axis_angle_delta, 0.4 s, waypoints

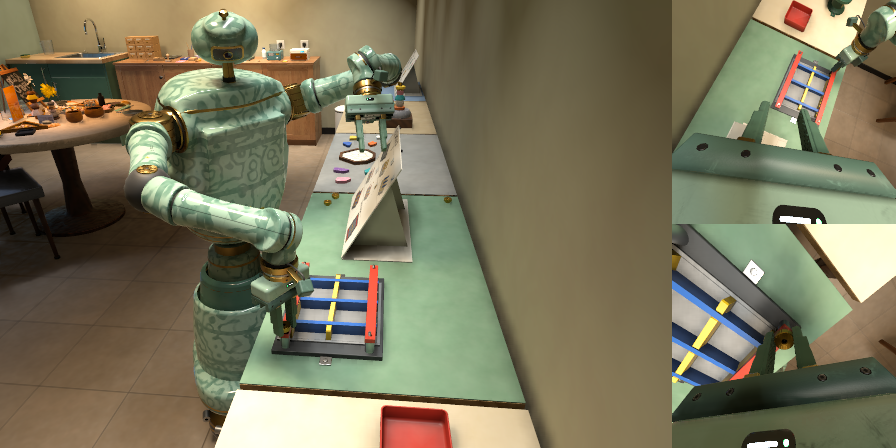R 626 -313 65, 1 0 -100, 4 -100 0, 24. L 558 49 332, 47 -43 -77, -67 -74 0, 40. Base. Camera 1192 -777 652, -60 66 -45, 74 67 -2

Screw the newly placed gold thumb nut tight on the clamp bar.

right position: -0.4 0.1 0.0; rotation: 0.00 0.01 -1.00 49.5; gripper: 0.0
left position: -0.2 0.0 0.0; rotation: -0.15 -0.99 -0.03 0.1
base: 0.0 0.0 0.1
